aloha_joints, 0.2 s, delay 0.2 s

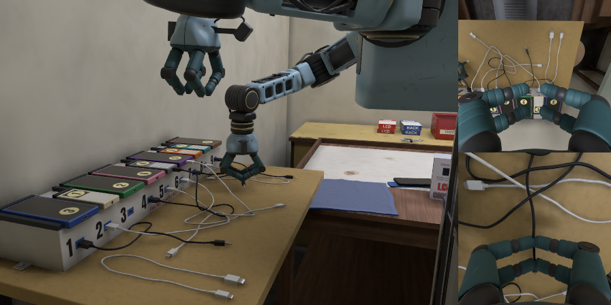R joints 59 44 -85 107 62 -81 -141, 412 -156 874, 1 -3 -100, -90 -44 0, 0, tips 19 -5 109, 19 6 109, -19 6 108, -19 -6 108. L joints 92 61 -75 130 97 -101 -20, 372 194 1128, 7 0 -100, -1 100 0, 13, tips 19 15 109, 19 -14 109, -19 -15 109, -19 15 109. Torso joints 781. Base. Camera 79 779 1199, 36 -90 -24, -93 -37 -1
[1.598, 1.066, -1.311, 2.271, 1.695, -1.757, -0.351, 0.11, 0.019, 0.015, 0.109, 0.019, -0.014, 0.109, -0.019, -0.015, 0.109, -0.019, 0.015, 0.109, 1.024, 0.774, -1.492, 1.874, 1.078, -1.417, -2.465, 0.00, 0.019, -0.005, 0.109, 0.019, 0.006, 0.109, -0.019, 0.006, 0.108, -0.019, -0.006, 0.108, 0.781, 0.000, 0.000, 0.000]

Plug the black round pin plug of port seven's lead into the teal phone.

[1.598, 1.066, -1.311, 2.271, 1.695, -1.757, -0.351, 0.11, 0.019, 0.015, 0.109, 0.019, -0.014, 0.109, -0.019, -0.014, 0.109, -0.019, 0.015, 0.109, 1.004, 0.847, -1.385, 1.921, 1.137, -1.473, -2.028, 0.00, 0.019, 0.006, 0.099, 0.019, -0.011, 0.094, -0.019, -0.009, 0.094, -0.019, 0.009, 0.094, 0.781, 0.000, 0.000, -0.001]
